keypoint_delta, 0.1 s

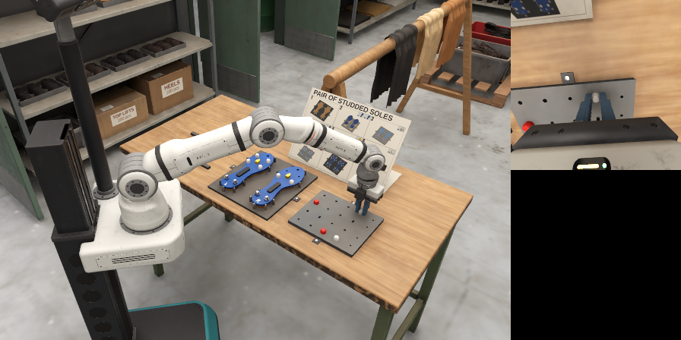R 370 1008 1129, 1 100 0, 77 0 -64, 15. Base. Camera 1022, 0 59 80, 100 0 0

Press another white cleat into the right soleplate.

R500490500512501490489501510 B500500500
